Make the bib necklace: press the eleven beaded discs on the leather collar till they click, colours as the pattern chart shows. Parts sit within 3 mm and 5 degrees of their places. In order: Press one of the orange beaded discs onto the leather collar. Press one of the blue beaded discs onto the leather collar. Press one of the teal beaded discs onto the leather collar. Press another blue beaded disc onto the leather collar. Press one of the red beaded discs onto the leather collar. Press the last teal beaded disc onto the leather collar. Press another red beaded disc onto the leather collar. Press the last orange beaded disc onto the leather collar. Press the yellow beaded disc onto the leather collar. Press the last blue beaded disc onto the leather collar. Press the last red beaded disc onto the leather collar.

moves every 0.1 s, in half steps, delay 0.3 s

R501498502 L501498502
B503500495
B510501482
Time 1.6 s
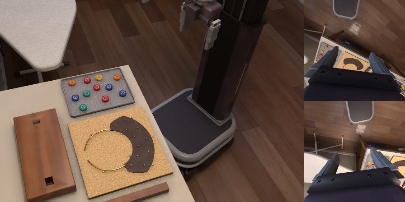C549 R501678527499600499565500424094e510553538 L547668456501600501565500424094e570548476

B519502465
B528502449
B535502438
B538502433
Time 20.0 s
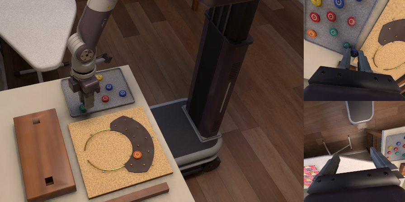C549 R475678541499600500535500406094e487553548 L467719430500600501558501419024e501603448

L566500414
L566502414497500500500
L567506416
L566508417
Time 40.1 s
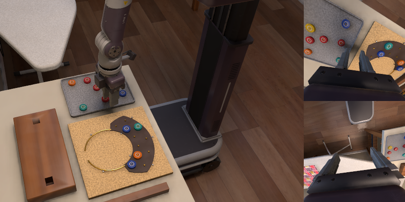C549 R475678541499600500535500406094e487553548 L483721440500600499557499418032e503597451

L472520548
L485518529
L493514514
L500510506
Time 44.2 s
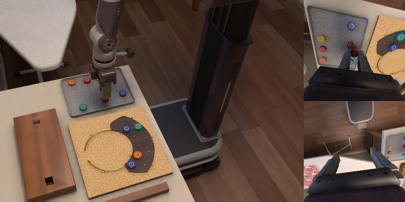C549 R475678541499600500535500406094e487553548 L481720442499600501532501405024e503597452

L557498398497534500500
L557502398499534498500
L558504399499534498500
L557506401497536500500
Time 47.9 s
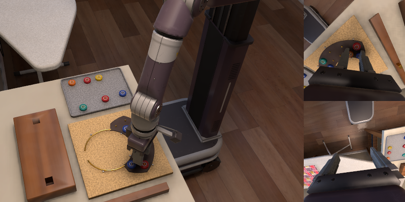C549 R476678540499600500535500406094e487553548 L508724388500600500452500412032e528607421

L427494584501522502500
L426496583501522502500
L426500583501522502500
L423502582501524502500
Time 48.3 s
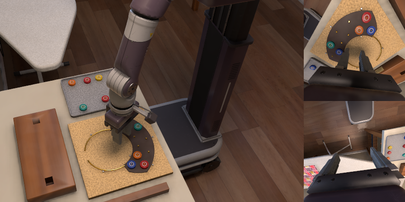C549 R475678541499600500535500406094e487553548 L491721406500600499437499422032e514602433

L424506584503524500500
L426508580501522502500
L437512571501522502500
L451514556501520502500
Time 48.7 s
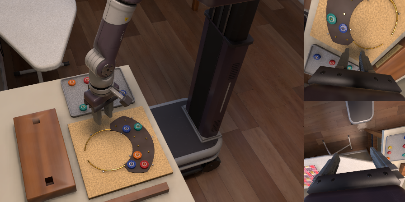C549 R475678541499600500535500406094e487552548 L475721423500600499425500434032e503604444

L467516539500516500500
L480516523501510502500
L491514511
L497510503
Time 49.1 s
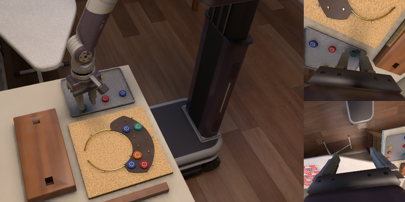C549 R475678541499600500535500406094e487552548 L463724436500600500416500445032e498609453

L500504500498500501500
hold
hold
hold
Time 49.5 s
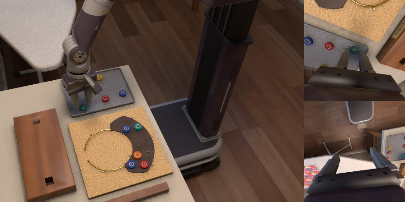C549 R475678541499600500535500406094e487552548 L461727438500600500415500448032e497612454

L504508505
L504518507
L502520506
L501514502
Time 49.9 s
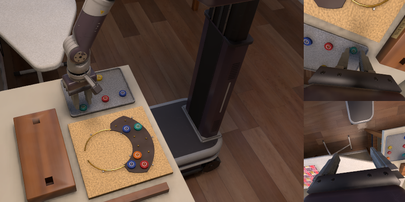C549 R475678541499600500535500406094e487552548 L461727438500600500415500448032e497612454

L501512502
L501508502
L501504502
hold
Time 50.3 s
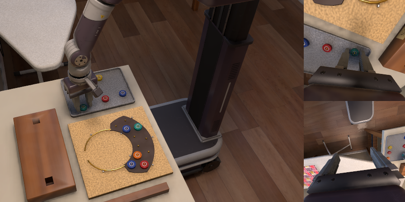C549 R475678541499600500535500406094e487552548 L461732438500600500415500448032e497616454

hold
hold
L503498500500500500468
hold
hold
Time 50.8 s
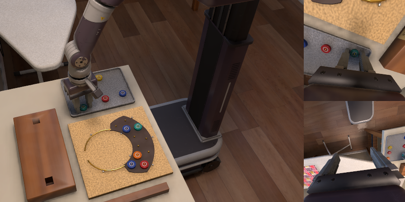C549 R475678541499600500535500406094e487552548 L461733438500600500415500448032e497617454

hold
L501488502
L501472502
L513456494500502500500
L531448478500504500500
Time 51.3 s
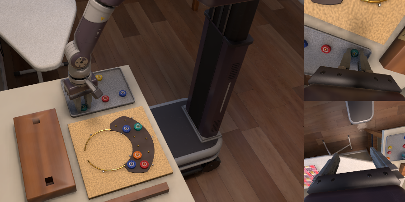C549 R475678541499600500535500406094e487552548 L461733438500600500415500448024e497617454

L553450460500506500500
L572458443502506499500
L581470435500506497500
L584480432499506498500
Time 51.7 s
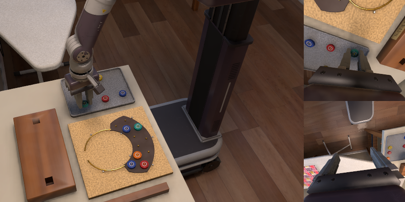C549 R475678541499600500535500406094e487553548 L464725436499600500414499449024e498608453

L584490432499506498500
L584496432499506498500
L584502432499506498500
L584508432499506498500
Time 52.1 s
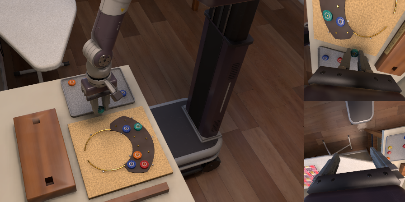C549 R475678541499600500535500406094e487553548 L481718422499600500411499454024e509598440

L577512439499506498500
L565514449
L548516464499504498500
L533518477
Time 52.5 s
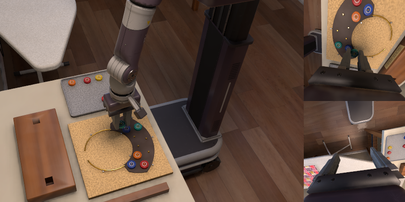C549 R475678541499600500535500406094e487553548 L496719410499600501410500457024e517598432

L518514487
L509512498
hold
hold
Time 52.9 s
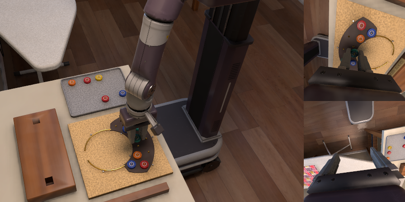C549 R475678540499600500535500406094e487553548 L507723401500600501409500459024e524603425

hold
hold
hold
L500498503
hold
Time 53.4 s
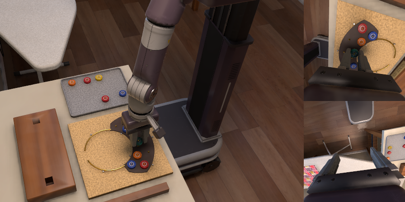C549 R475678540499600500535500406094e487553548 L507724401500600500409500459024e524603425

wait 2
L503512503
L503524503
L503524503
L501516502498502501500
L501512502
L501510504
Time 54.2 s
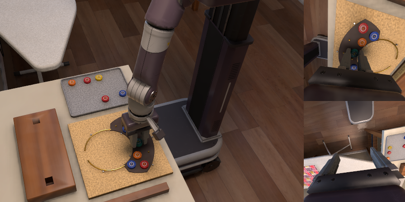C549 R475678541499600500535500406094e487553548 L507728401500600501409501459024e524607425

L501508504
hold
hold
L501506504500500500514
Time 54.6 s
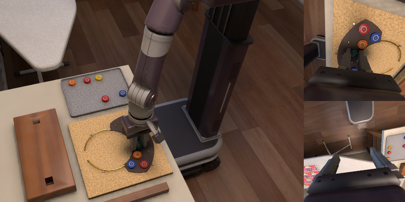C549 R476678541499600500535500406094e487553548 L507730401500600500408500460024e524609425

L501504504500500500508
L500500503
L500488500
L501476502
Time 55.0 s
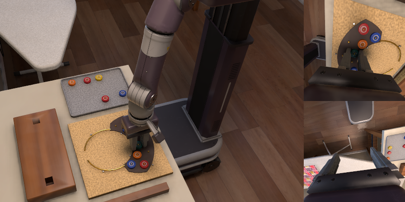C549 R475678541499600500535500406094e487553548 L507730401500600500408500460036e524609425

L500464506
L487464525
L472472548
L457480569
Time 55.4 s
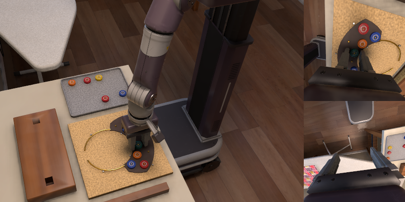C549 R475678540499600500535500406094e487553548 L507729401500600500408500460032e524607425

L446484584
L441486591
L441488591
L442492592
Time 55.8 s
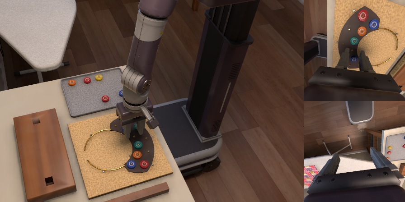C549 R475678540499600500535500406094e487553548 L500722411500600499408500460032e516599433

L442496592
L442498592
L439500592
L439502592
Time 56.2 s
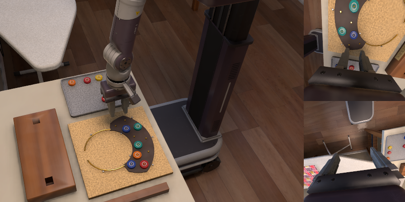C549 R475678541499600500535500406094e487553548 L488720430500600499408500460032e506597446

L441504594504500502500
L442506592
L442508589
L449510576
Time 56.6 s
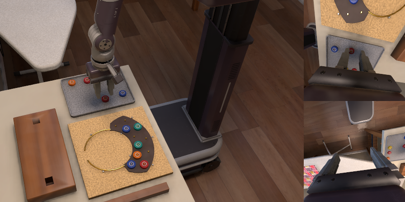C549 R475678541499600500535500406094e487553548 L477721446501600499408500460032e500598457

L462514560
L474516541
L485516526
L494512511
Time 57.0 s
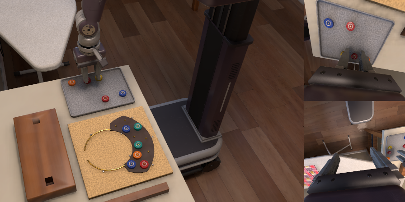C549 R475678541499600500535500406094e487552548 L465723464500600500408500460032e494602470

L500510503
hold
hold
hold
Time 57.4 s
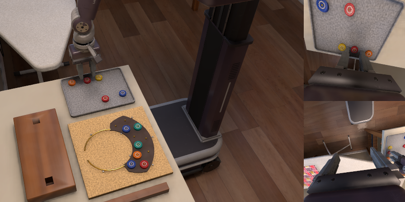C549 R475678541499600500535500406094e487552548 L461726470500600500408500460032e493607474

hold
hold
L503500500
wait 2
L502498499
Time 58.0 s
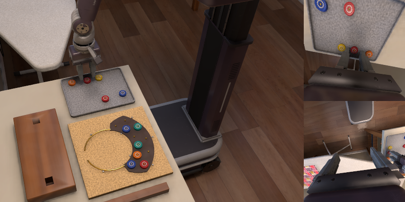C549 R475678541499600500535500406094e487553548 L461727470500600500408500460032e493607474

hold
L503500500
L503508500
L503518497
L503520497
L502516499
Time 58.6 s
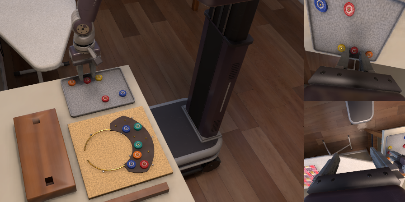C549 R475678541499600500535500406094e487553548 L461728470500600500408500460032e493608474

L500510500
L503508500
L503504500
hold
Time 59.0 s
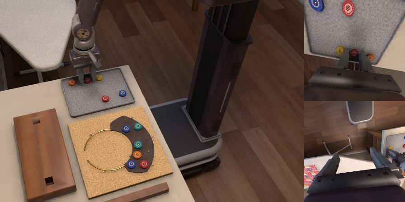C549 R475678541499600500535500406094e487552548 L461731469500600500408500460032e492611474

hold
L500498500500500500468
hold
hold
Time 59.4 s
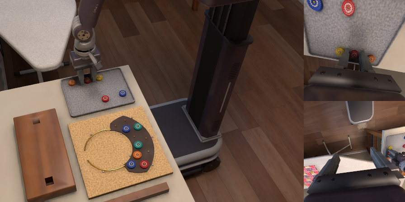C549 R475678541499600500535500406094e487552548 L462733469500600500408500460032e492612474

hold
L503496500
L503482500
L506464498
L519454479
L533452456
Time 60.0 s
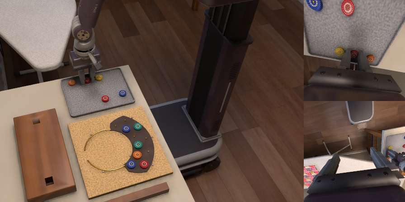C549 R475678541499600500535500406094e487553548 L461732469500600500408500460024e492612474

L549458431
L561466415
L568474410
L569480409
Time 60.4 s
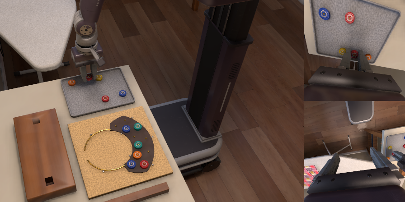C549 R475678541499600500535500406094e487553548 L466723463499600501408500460024e495601467

L569488409
L566494408497500500500
L566500408
L566504408
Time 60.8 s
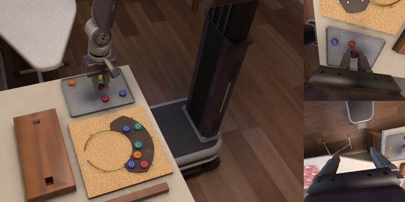C549 R475678541499600500535500406094e487553548 L477718447499600501408500460024e501596456

L569508409
L566508411
L557512425
L547514441497498497500
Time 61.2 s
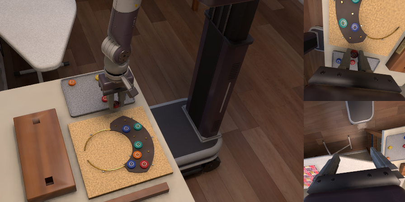C549 R475678541499600500535500406094e487553548 L490718428499600501408500460024e510595442

L531516460
L519516476
L511514491
L503508497
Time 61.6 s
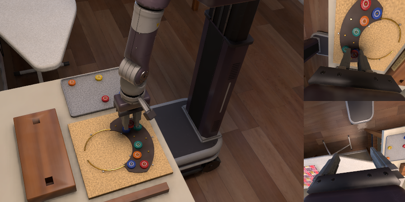C549 R476678540499600500535500406094e487553548 L502721412500600501408500460024e519598431

L501504502
hold
hold
hold
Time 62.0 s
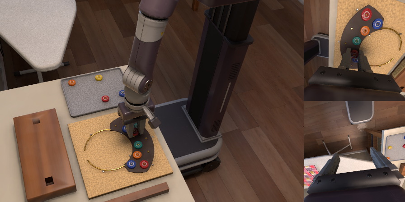C549 R475678540499600500535500406094e487553548 L504724408500600500409500459024e521602429

hold
hold
L500496503
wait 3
L503512503
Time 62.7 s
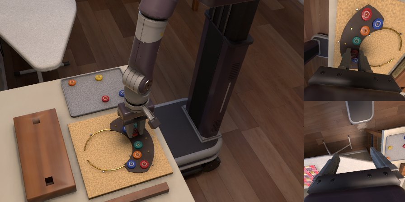C549 R475678540499600500535500406094e487553548 L504724408500600500409500459024e521602429

L503524503
L501524502
L500516500
L503512503
L501510502
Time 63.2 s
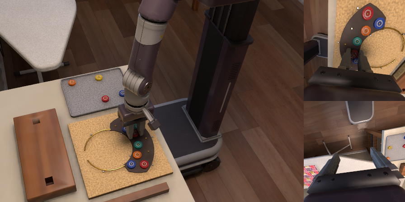C549 R475678541499600500535500406094e487553548 L504727409501600500409501459024e520604429

L503508503
hold
hold
hold
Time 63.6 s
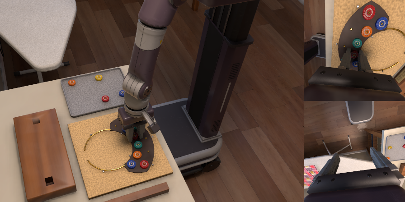C549 R476678541499600500535500406094e487553548 L504730408500600500409500459024e520607428

L501504502500500500515
L501502502500500500508
L501498502
L503490503
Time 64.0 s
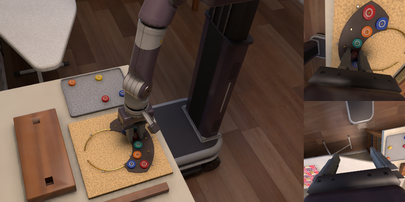C549 R475678541499600500535500406094e487553548 L504730408500600500409500459024e520607428

L503476503
L498464507
L481464521
L463474540
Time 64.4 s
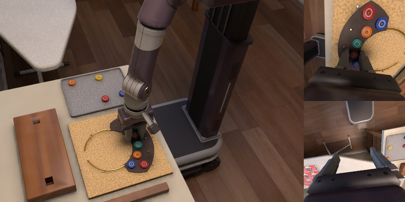C549 R475678540499600500535500406094e487553548 L504730408500600500409500459032e520607428

L448480559500502500500
L435484572
L428486578
L426490580
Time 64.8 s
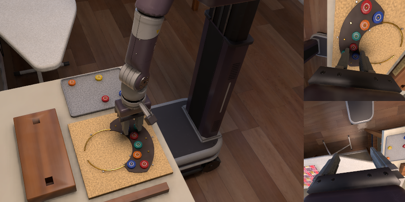C549 R476678540499600500535500406094e487553548 L499723414500600500409500459032e515600434

L428492578501500502500
L428494578
L426498577
L426500577
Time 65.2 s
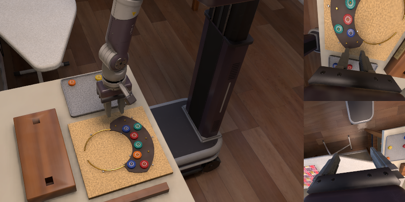C549 R475678541499600500535500406094e487553548 L484721429501600499408500460032e505599446

L428502578
L426502577
L428506578
L429508577
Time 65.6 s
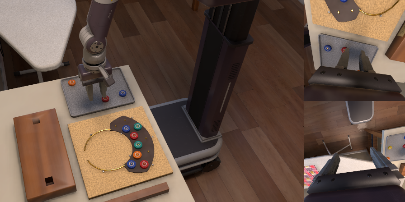C549 R475678541499600500535500406094e487552548 L469721445501600499408500460032e497601459

L440510565
L451512550503502503500
L466516534
L481516521501500502500
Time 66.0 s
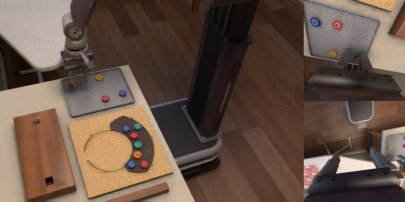C549 R475678541499600500535500406094e487552548 L454722461501600499408500460032e492608470

L492514509
L498510501
L500504500
hold
